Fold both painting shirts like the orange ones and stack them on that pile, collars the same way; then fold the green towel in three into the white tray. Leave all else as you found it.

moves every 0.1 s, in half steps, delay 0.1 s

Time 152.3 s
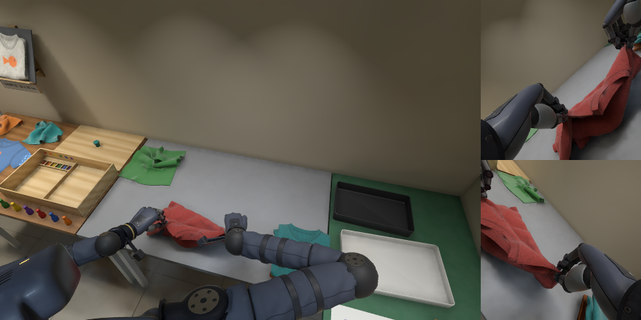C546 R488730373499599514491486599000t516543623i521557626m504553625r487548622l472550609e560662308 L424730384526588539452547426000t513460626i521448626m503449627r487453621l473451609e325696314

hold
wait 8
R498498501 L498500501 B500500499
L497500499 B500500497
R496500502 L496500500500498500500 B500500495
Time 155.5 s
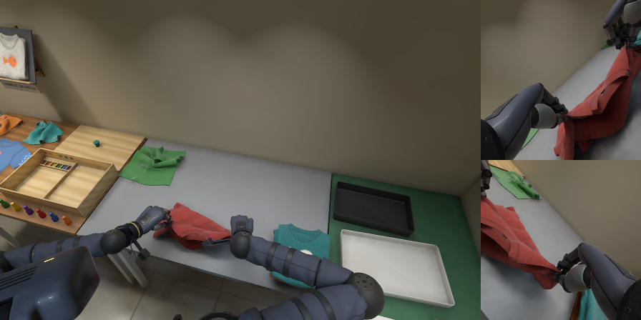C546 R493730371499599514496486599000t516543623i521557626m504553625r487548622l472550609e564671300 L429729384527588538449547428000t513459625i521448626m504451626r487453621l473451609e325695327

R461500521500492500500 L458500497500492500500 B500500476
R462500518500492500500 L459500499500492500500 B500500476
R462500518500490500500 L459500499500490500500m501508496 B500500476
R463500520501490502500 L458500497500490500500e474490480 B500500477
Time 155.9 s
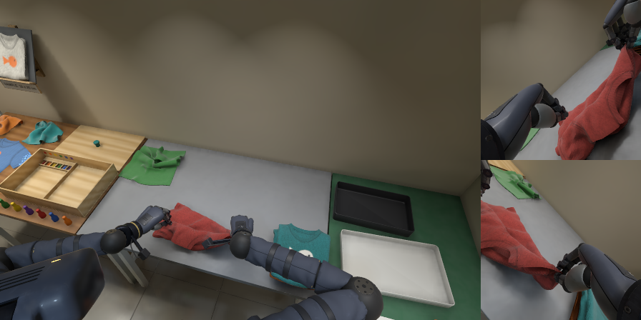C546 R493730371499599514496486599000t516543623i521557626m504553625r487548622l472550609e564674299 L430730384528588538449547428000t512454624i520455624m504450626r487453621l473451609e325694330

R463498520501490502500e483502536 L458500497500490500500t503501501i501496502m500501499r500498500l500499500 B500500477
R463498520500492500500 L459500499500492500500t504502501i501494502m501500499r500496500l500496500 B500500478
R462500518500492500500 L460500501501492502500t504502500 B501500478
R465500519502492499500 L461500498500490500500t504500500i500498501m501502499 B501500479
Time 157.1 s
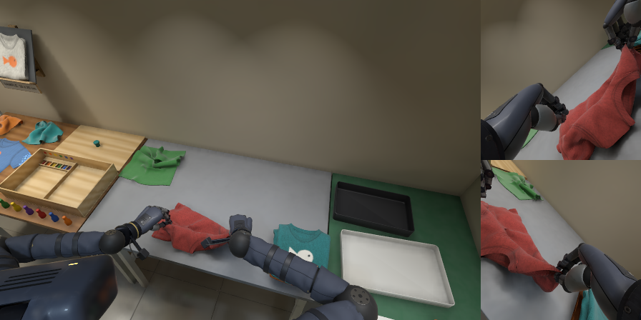C546 R492730371499599513494487599000t516543623i521557626m504553625r487548622l472550609e562678296 L428730384527588538450547427000t512457623i522450625m504449626r487449621l473447609e323690336

R478500509502494499500e490498519 L478500501 B500500490
R481498510e490498519 L479500500500496500500 B500500492
R482500509498496501500e492500515 L481500499500496500500 B500500493
R486500507 L484500499500496500500 B500500494
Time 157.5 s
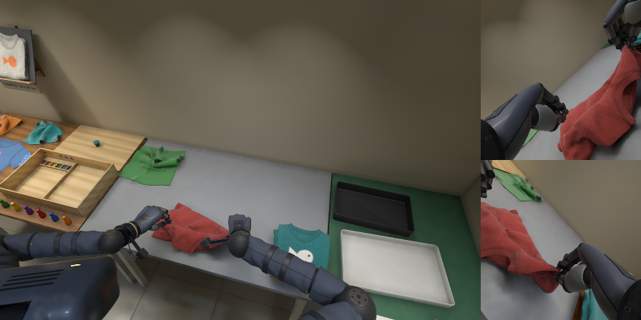C546 R491730372499599514494486599000t516543623i521557626m504553625r487548622l472550609e561678296 L427730384527588538450547427000t513456623i522450625m504449625r487449621l473447609e322688336

R488500504500498500500 L488500499 B500500496
R492500502500498500500 L490500498500498500500
R493500504500498500500 L493500499
R493498504500498500500 L493500499500498500500
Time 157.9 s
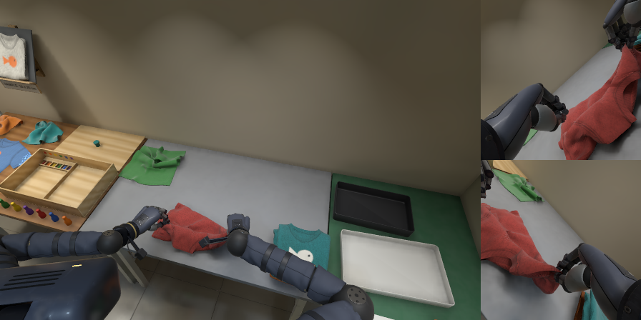C546 R490730372499599514493486599000t516543623i521557626m504553625r487548622l472550609e560678297 L426730384527588539451547427000t513456623i522450625m504449625r487449621l473447609e321687336

hold
R498500501
hold
hold
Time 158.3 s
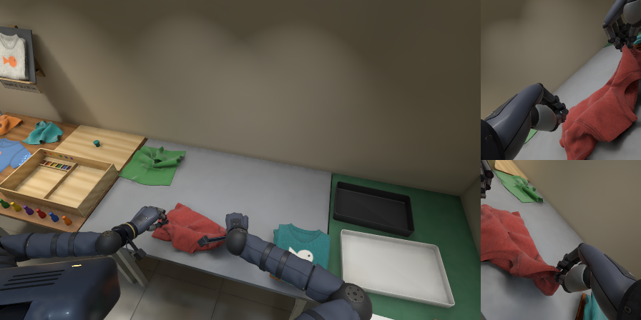C546 R489730373499599514492486599000t516543623i521557626m504553625r487548622l472550609e559678297 L425730384526588539451547426000t513456623i522450625m504449625r487449621l473447609e321687335

Li501500500
L501502493504498498500t501499499i501499500l500499500
L501502484505496497500t501503500i501496500m500498500r500497500l500497500
L501502481507496496500t500510500i500489501m500492500r500492500l499492500
L500504479507496496500t500509501i500492501m500493500r500494500l500494500
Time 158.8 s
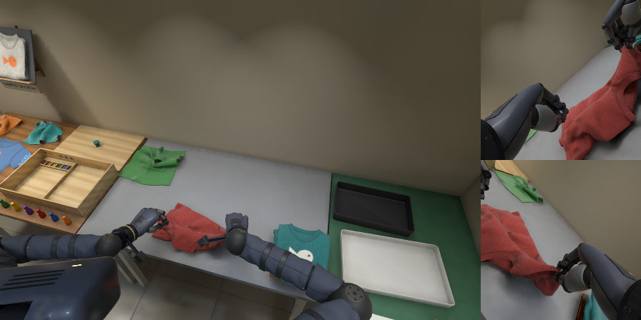C546 R489730373499599514492486599000t516543623i521557626m504553625r487548622l472550609e559678297 L425730382527587541453549427000t513457623i523449625m504448625r487448621l473446609e321688335

L500508479509496495500t500511501i499490500m500490500r500491500l501493500
L501510477509494495500t501506501i499495500m500495500r500495500l500494500
L503512476511494494500t501508501i499492500m500492501r500491500l500492500
L503512476511494494500t501504500i499496500m500496500r500495500
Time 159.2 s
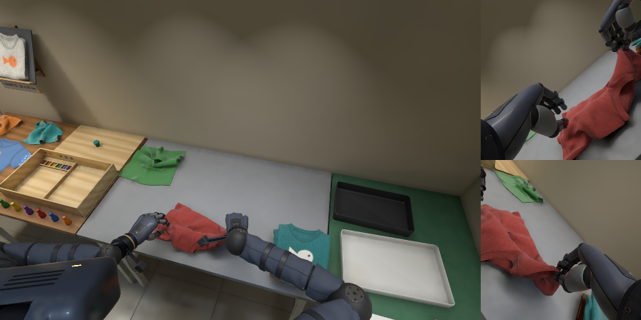C546 R489730373499599514492486599000t516543623i521557626m504553625r487548622l472550609e559678297 L425731378528583548457555428016t513469624i522437626m504438625r487438621l473437609e321692333

L502516478511494494500t500508500i499492500m500492500r500491500l500491500
L503518480511494492500t500503500i500498500m500497500r500497500l500497500
L505522479513494491500t501505500i499496499m500495500r500495500l500495500
L505528479514494493500
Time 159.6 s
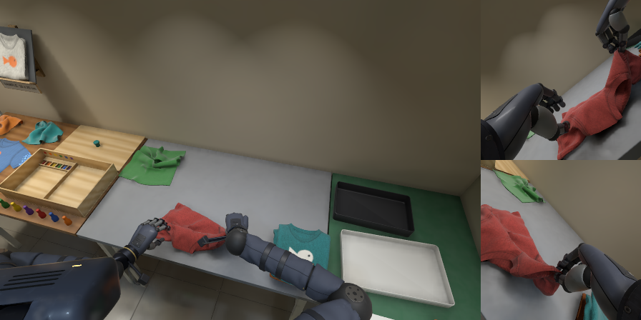C546 R489730373499599514492486599000t516543623i521557626m504553625r487548622l472550609e559678297 L426734373530577556464563432031t514476624i521430626m504430625r487430621l473428609e323699330

L507536478515494494500
L508542480517496493500i500499500e519538485
L506546481516496492500
L507544483516496492500l500499500
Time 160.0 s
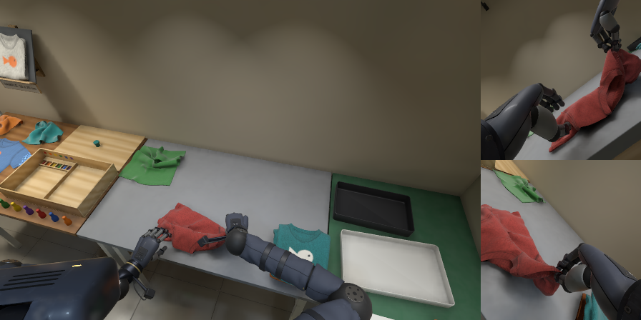C546 R489730373499599514492486599000t516543623i521557626m504553625r487548622l472550609e559678297 L428742369531569566470573438035t515478624i521428625m504428625r487427621l473426609e326708326

L507538487514496493500
L506530490514496493500
L505518493511496494500
L506508499505498497500
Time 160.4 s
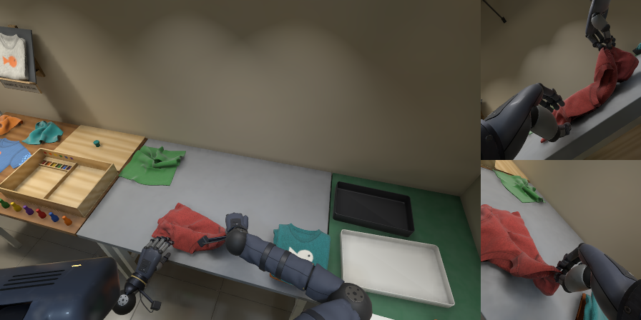C546 R489730373499599514492486599000t516543623i521557626m504553625r487548622l472550609e559678297 L429749367533558574476581447036t515479624i521428625m504428625r487427621l473425609e331715322

L507502505
L508500511
L508500516
L508502519
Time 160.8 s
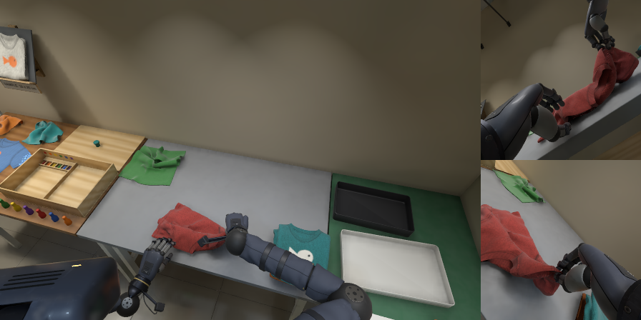C546 R489730373499599514492486599000t516543623i521557626m504553625r487548622l472550609e559678297 L431750368533556576478583448036t515479624i521428625m504428625r487427621l473425609e333717322

L508502519
L508500519
L509498520
L507500521
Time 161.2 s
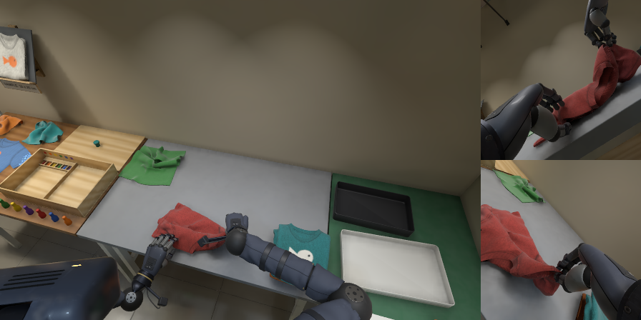C546 R489730373499599514492486599000t516543623i521557626m504553625r487548622l472550609e559678297 L432751372533556576478583448036t515479624i521428625m504428625r487427621l473425609e334718323

L506500520
L506500515e507498512
L503500510
hold
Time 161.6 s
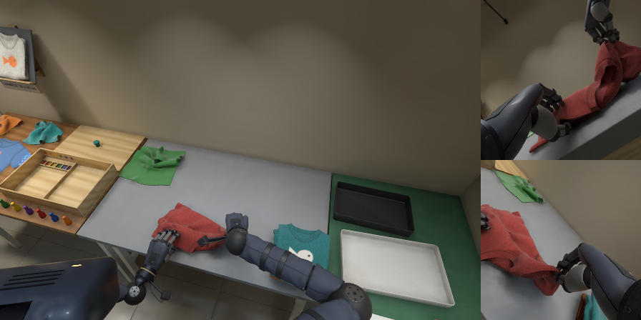C546 R489730373499599514492486599000t516543623i521557626m504553625r487548622l472550609e559678297 L434751376533556576478583448036t515479624i521428625m504428625r487427621l473425609e336718325

hold
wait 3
Lt500496500i500504500m500505500r501505500l500504500
hold
Lt500496500i500504500m500505500r500505500l500504500
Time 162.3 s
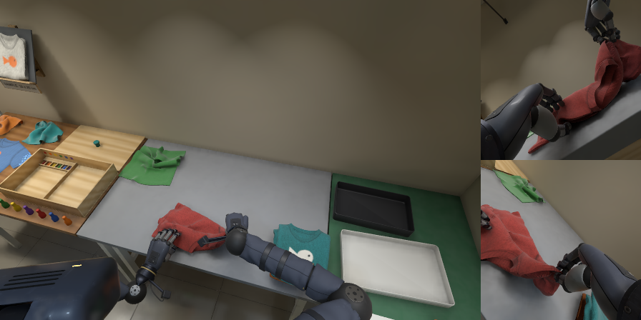C546 R489730373499599514492486599000t516543623i521557626m504553625r487548622l472550609e559678297 L434751376533556576478583448034t515478624i521429625m504429625r487428621l473426609e336718326

Lt500497500i500504500r500503500l500504500
Lt500497500i500501500r500505500l500506500
Lt501489498i500505499m500504499r500505500l500506500
Lt502481495i500509498m501506498r500504500l500505500
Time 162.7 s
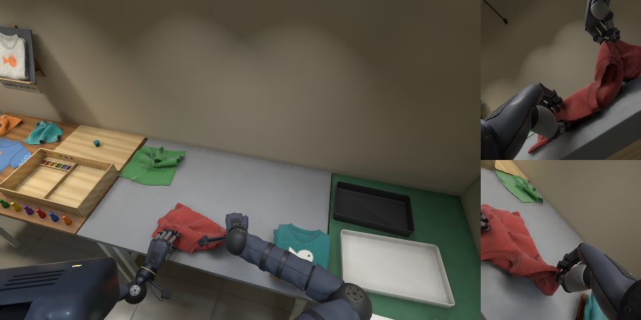C546 R489730373499599514492486599000t516543623i521557626m504553625r487548622l472550609e559678297 L434751376533556576478583448025t515473624i521434625m504434625r488434621l473432609e336718326

Lm501506498r500503500l500503500
Lt501488496i500507498m500505499r500503500l500503500
Lt500493498i500505499m500504500r500504500l500503500
Li500505499m500504500l500503500
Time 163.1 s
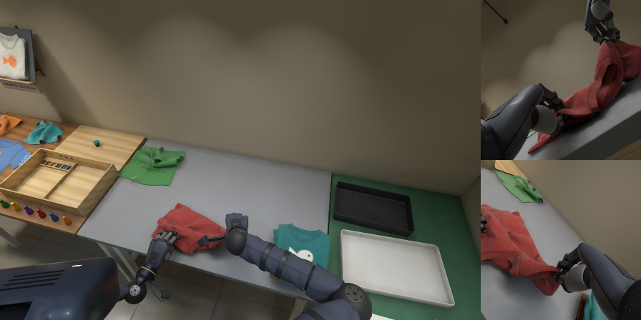C546 R489730373499599514492486599000t516543623i521557626m504553625r487548622l472550609e559678297 L434751376533556576478583448000t517456620i521441623m504440623r488439621l473437609e336718326

Lt500493498i500507499m500504500r500503500l500503500
Lm500504499r500503500l500503500
Lt500491497i499508498m500504499r500503500l500504500
Li499509497r500503500
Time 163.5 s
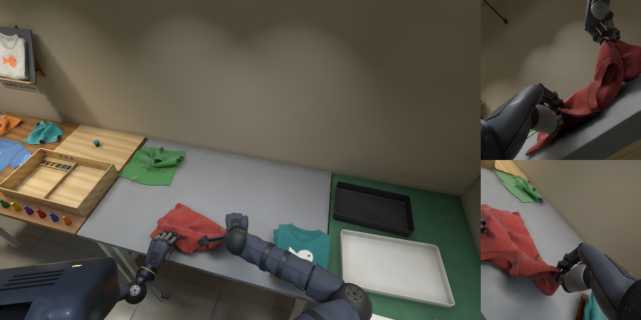C546 R489730373499599514492486599000t516543623i521557626m504553625r487548622l472550609e559678297 L434751376533556576478583448000t517456621i521442624m504444624r488443621l473441610e336718326

Lt500490496m500503499r500503500l500503500
Lt500489496i500510497m500504499
hold
Lr500501500l500501500
Lt500488495i499512496m500504499r500502500l500502500
R500498500 L500496500
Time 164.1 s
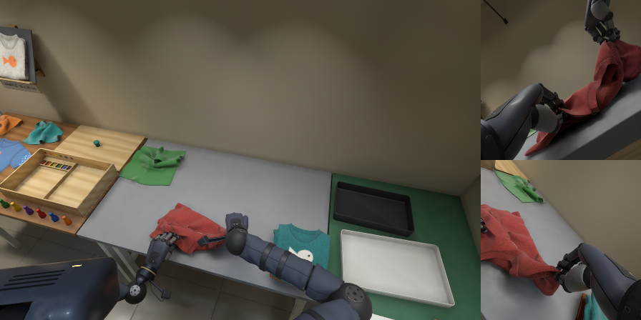C546 R489730373499599514492486599000t516543623i521557626m504553625r487548622l472550609e559678297 L434751376533556576478583448000t517456622i521442625m504446624r488447622l473446610e336718326

R501494497 L499486503496502502500
R501490497 L497476506493502504500t500487495i499512496m501504499r500501500
R503486496 L497466506489502506500
R503484496 L497462506488504507500m500504498l500501500
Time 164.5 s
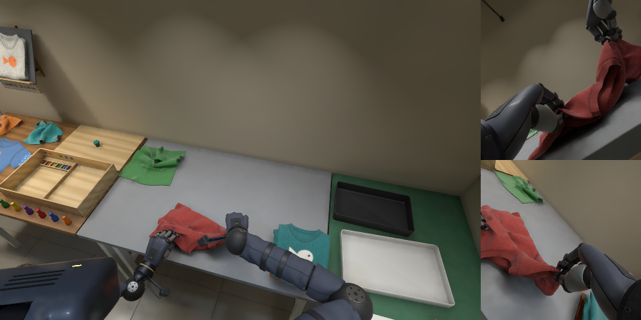C546 R489728372499599514492486599000t516543623i521557626m504553625r487548622l472550609e559678297 L433747377533560573476580445000t517456622i521442625m504448625r488449622l473447610e334716327

R502480495 L495458507486504507500t500486494i499513495m500504498r500501500
R503478494 L495454507486504507500
R503476494 L496450509484504508500e484458525
R503474494 L496446509484506508500
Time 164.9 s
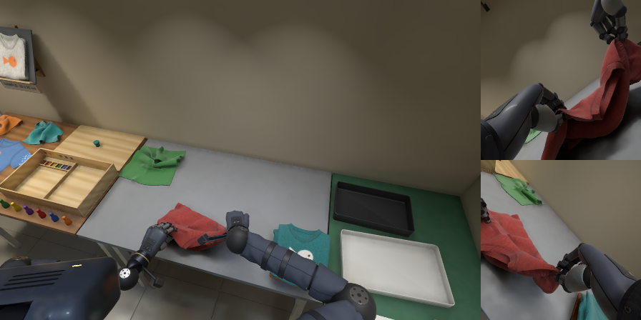C546 R490724371499599514493486599000t516543623i521557626m504553625r487548622l472550609e560676296 L432738379531569565470572438000t517456622i520442626m504448624r488450622l473448610e330709329

R503470494 L496444509483504507500
R503468492503500501500 L495442507484504508500
R503466492506500499500 L497440506484504508500
R503464492507500501500 L497440506484502508500
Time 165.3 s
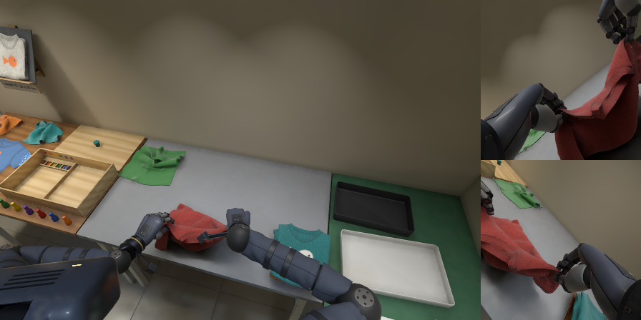C546 R490717370498599515493485599000t516543623i521557626m504553625r487548622l472550609e562673295 L431726380529578555463562431000t517456622i520442626m504448624r488450622l473448610e327700335

R503462492507500501500 L497440506484502508500
R503460492507500501500 L497440506486502507500e499452528
R503460492507500501500 L496440505486502507500
R502458490507500501500e508480489 L494444506487502509500
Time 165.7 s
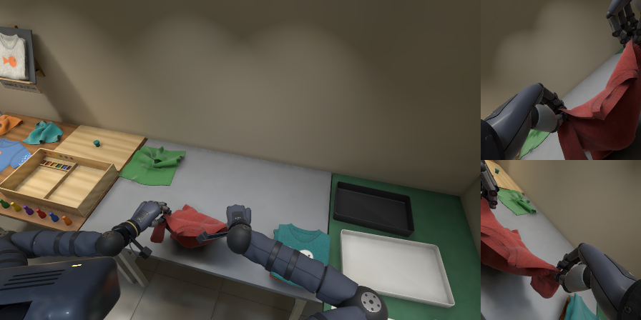C546 R491709368498598521493479597000t516543623i521557626m504553625r487548622l472550609e563670293 L430713381525586545459552425000t517456622i520442626m504448624r488450622l473448610e327690340

R502458490506500499500e507476492 L497446506487502509500
R501460493506500499500 L498446505488502507500
R502460495507500501500 L498448505488502507500
R501462493 L498454505488502507500
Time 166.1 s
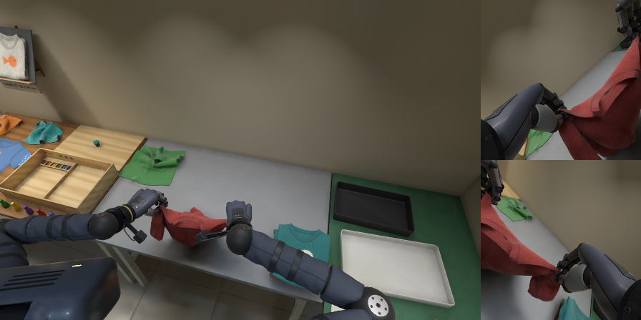C546 R491700367498597526493474596000t516543623i521557626m504553625r487548622l472550609e565666291 L429701382520591536455542421000t517456622i520442626m504448624r488450622l473448610e328682345

R501464493504500500500 L499458503489502506500
R502468495504500500500 L498462501491502505500
R502472495504500500500 L498466501493502504500
R500476496504500500500 L499472503493500504500
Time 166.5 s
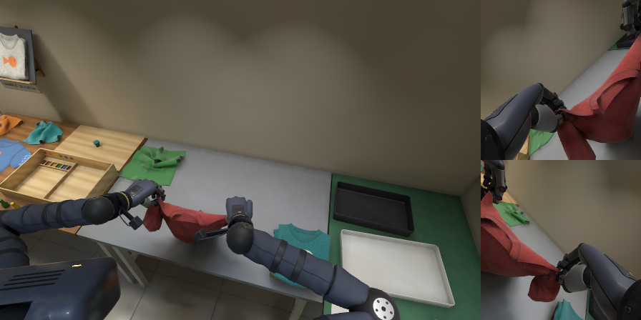C546 R491692366498596529493470595000t516543623i521557626m504553625r487548622l472550609e565663290 L429692382517594529452533419000t517456622i520442626m504448624r488450622l473448610e330676349

R501486497 L499484503
hold
L500500500
hold
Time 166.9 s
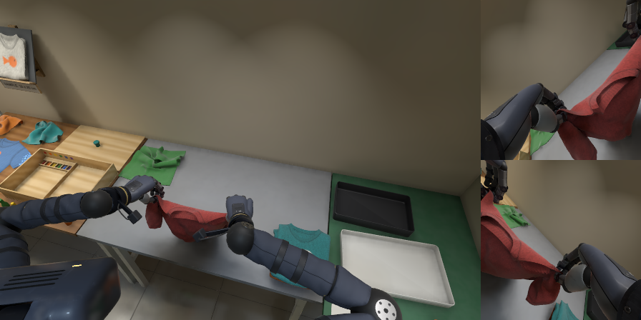C546 R491690365498595531493469595000t516543623i521557626m504553625r487548622l472550609e566662289 L429690383516595526452531418000t517456622i520442626m504448624r488450622l473448610e331674350

hold
hold
hold
hold
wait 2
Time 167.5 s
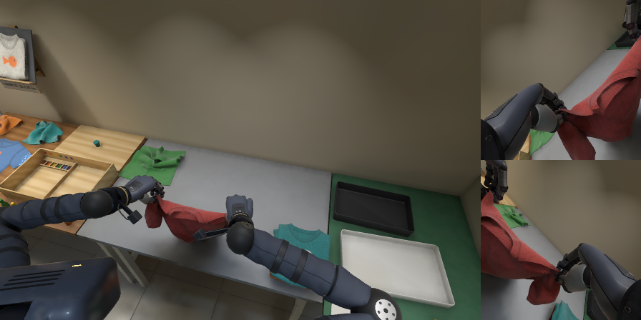C546 R491690365498595531493469595000t516543623i521557626m504553625r487548622l472550609e566662289 L429690383516595527452531418000t517456622i520442626m504448624r488450622l473448610e331674350

hold
R504492500494504501500 L495492503495496503500
R506484499488510499500 L491484505489490506500
R509480500487512500500 L491482505488488507500
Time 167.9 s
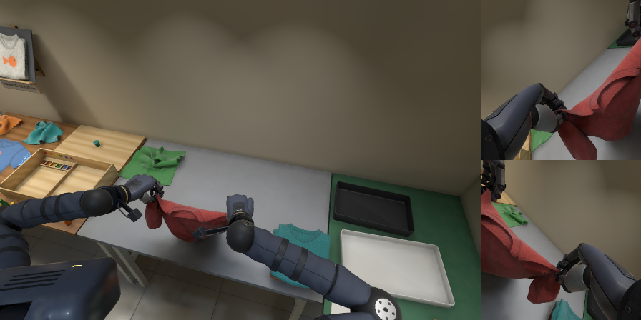C546 R492689365498596528495472596000t516543623i521557626m504553625r487548622l472550609e565662289 L428689383514596524454528416000t517456622i520442626m504448624r488450622l473448610e331673350

R509482500487510500500 L493484504489490506500
R506490499493506499500 L496488502494494506500
hold
R499500498
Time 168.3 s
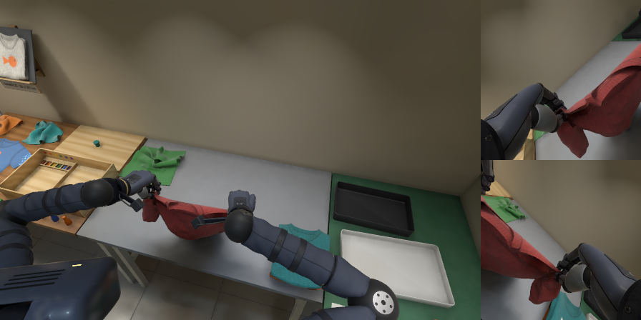C546 R494686365500598521501479598000t516543623i521557626m504553625r487548622l472550609e564658292 L427686383509598519458521412000t517456622i520442626m504448624r488450622l473448610e335670353

hold
hold
hold
B496500500
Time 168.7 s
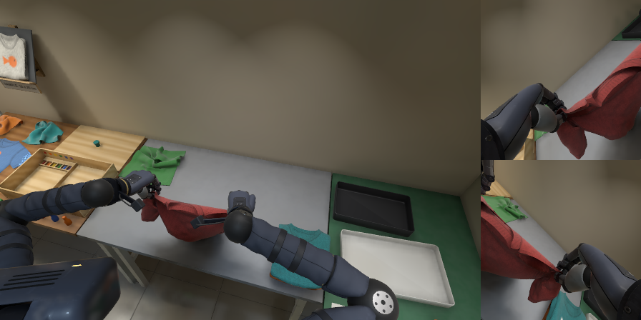C546 R493686365500598521501479598000t516543623i521557626m504553625r487548622l472550609e564658292 L427686383509598519458521412000t517456622i520442626m504448624r488450622l473448610e335670354

B485500500
B469500500
B456500500
B449500500
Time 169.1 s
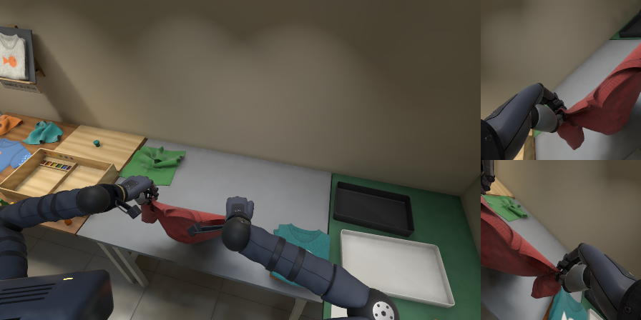C546 R491687357500598520501480598000t516543623i521557626m504553625r487548622l472550609e562658286 L425687376508598518458520412000t517456622i520442626m504448624r488450622l473448610e333670347

B446500500
B450500500
B460500500
B473500500
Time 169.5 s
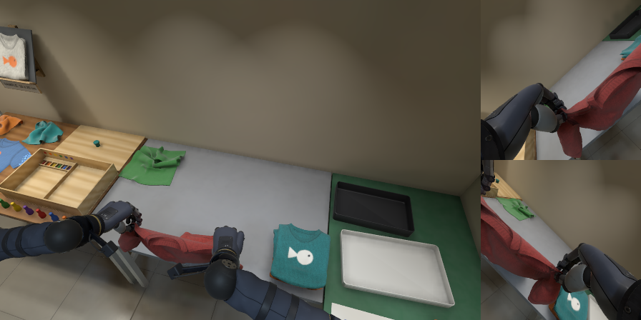C546 R485685334500598522501478598000t516543623i521557626m504553625r487548622l472550609e556658264 L418685352509598519458521412000t517456622i520442626m504448624r488450622l473448610e327670325

B488500500
hold
hold
R502502504498500501500
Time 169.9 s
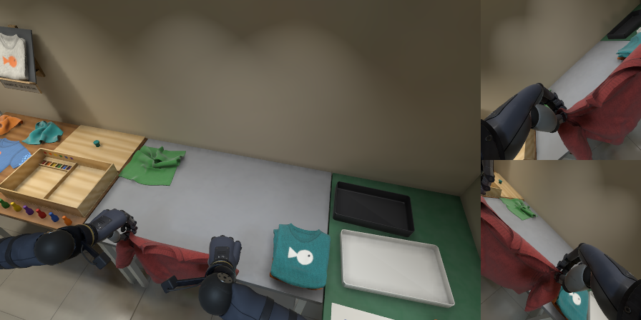C546 R483686330500598521501479598000t516543623i521557626m504553625r487548622l472550609e554658257 L417686348509598519458521412000t517456622i520442626m504448624r488450622l473448610e325670318

hold
hold
hold
hold
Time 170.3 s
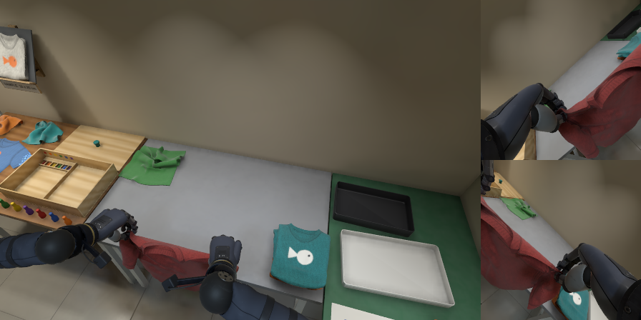C546 R483686329500598521501479598000t516543623i521557626m504553625r487548622l472550609e554658257 L417686348509598519458521412000t517456622i520442626m504448624r488450622l473448610e325670319

hold
hold
hold
hold
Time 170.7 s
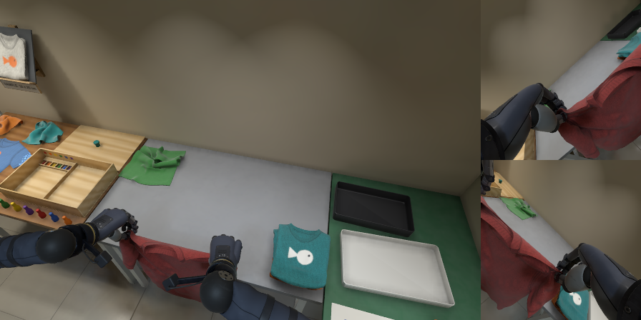C546 R484686330500598521501479598000t516543623i521557626m504553625r487548622l472550609e554658257 L417686348509598519458521412000t517456622i520442626m504448624r488450622l473448610e325670319

hold
hold
hold
R501512502497500499500 L501512502498500501500
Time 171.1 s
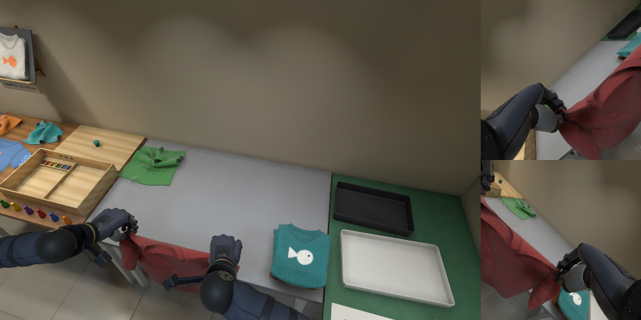C546 R484686330500598521501479598000t516543623i521557626m504553625r487548622l472550609e554658257 L417686348509598519458521412000t517456622i520442626m504448624r488450622l473448610e325670319

R502526504494502501500 L502526504495500503500
R503536505492502502500 L503536505493500504500
R504542507491502500500 L504542507493498504500
R506546506491502500500 L506546506491498505500
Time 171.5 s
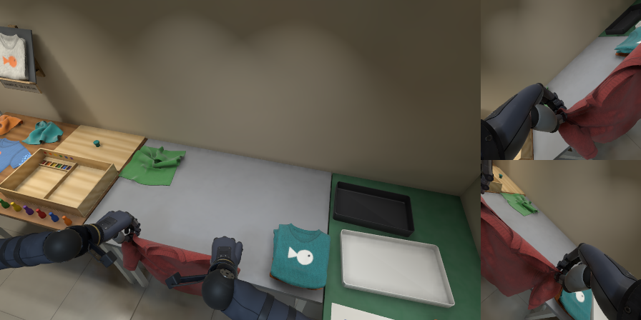C546 R484692330500599516502484599000t516543623i521557626m504553625r487548622l472550609e554660258 L417692349507599515458516411000t517456622i520442626m504448624r488450622l473448610e326672319

R506550506491502500500 L506550506490498503500
R504554507489502501500 L504554507488500504500
R505556509487504500500 L505558509489500506500
R506558511487504500500e496514509 L505558509489498506500
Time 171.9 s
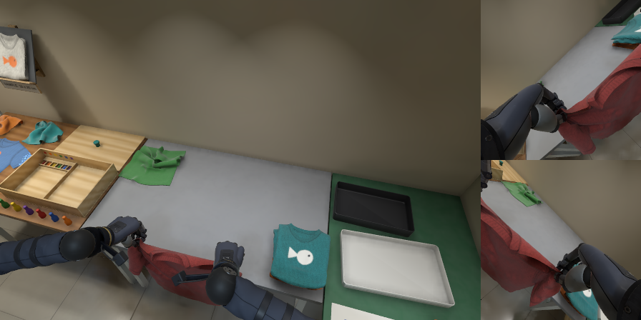C546 R485704332500600508504492600000t516543623i521557626m504553625r487548622l472550609e553665259 L418704351503600507458508410000t517456622i520442626m504448624r488450622l473448610e327677319

R507560510487504500500 L505560509489498506500
R506558508489504501500 L506558508489498506500
R505558509489502501500 L506558508489500506500
R505556509488502499500 L505556509489500506500e510516502
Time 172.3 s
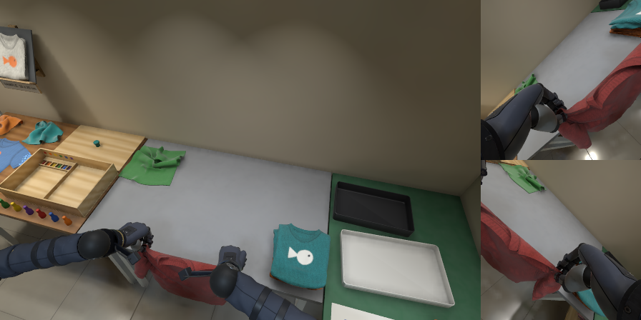C546 R486717334499600498507502600000t516543623i521557626m504553625r487548622l472550609e551669262 L419717352499600498459498409000t517456622i520442626m504448624r488450622l473448610e330682319

R506552506488502499500 L505552509488498504500e511512503
R506546506491502500500 L504546507490498503500e510512502
R503542505492502502500 L503542505493500504500
R503536505492502502500 L503536505495500503500
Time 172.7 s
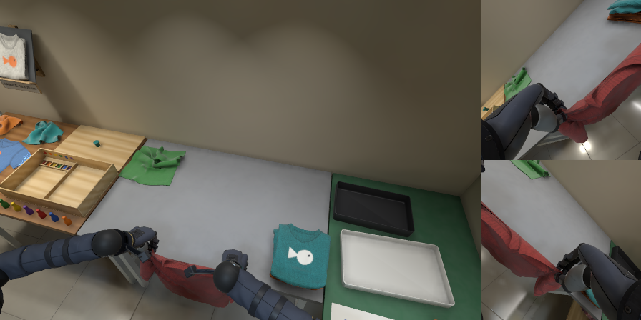C546 R487728335499599490508510599000t516543623i521557626m504553625r487548622l472550609e549674264 L420728354496599490460489409000t517456622i520442625m504448624r488450622l473448610e332685320

R505530504494502501500 L503530505495498503500
R502516504497502499500 L501518502
R500504500
hold
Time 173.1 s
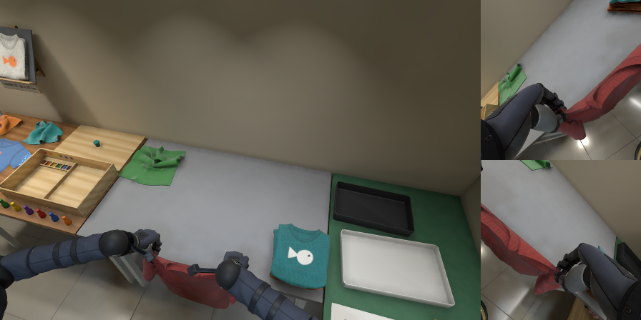C546 R488734336499599486509514599000t516543623i521557626m504553625r487548622l472550609e548676265 L420734354494599487461486409000t517456622i520442625m504448624r488450622l473448610e334687320

L500498500
R500500500
hold
hold
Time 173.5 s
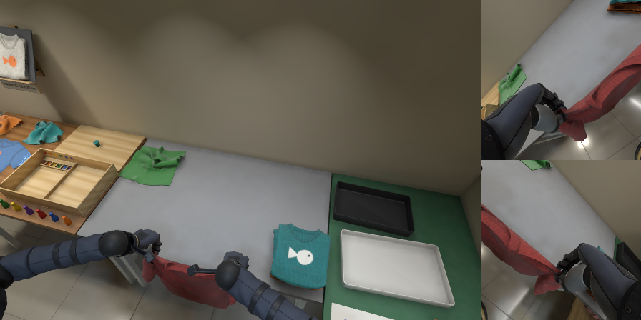C546 R488734336499599486510514599000t516543623i521557626m504553625r487548622l472550609e548676265 L420734354494599487461486409000t517456622i520442625m504448624r488450622l473448610e334688320

L498498501
hold
hold
L500500500
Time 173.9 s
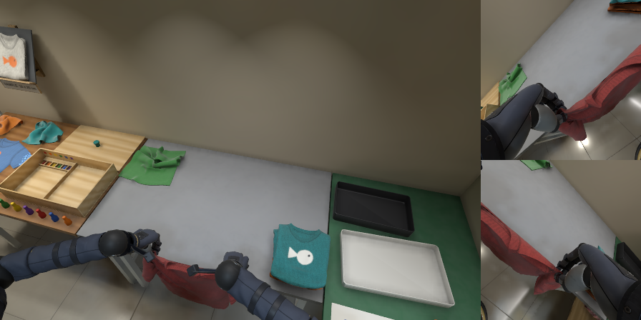C546 R488733336499599486510514599000t516543623i521557626m504553625r487548622l472550609e548676265 L420733355494599487461486409000t517456622i520442625m504448624r488450622l473448610e334687320

hold
B502500500
B509500500
B520500500
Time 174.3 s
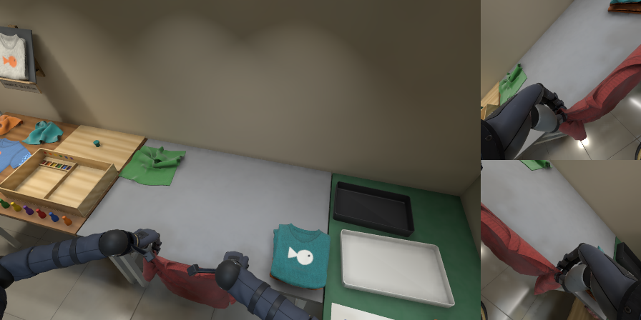C546 R488733336499599486510514599000t516543623i521557626m504553625r487548622l472550609e548676265 L420733355494599487461486409000t517456622i520442625m504448624r488450622l473448610e334687320

B532500500
B542500500
B550500500
B556500500
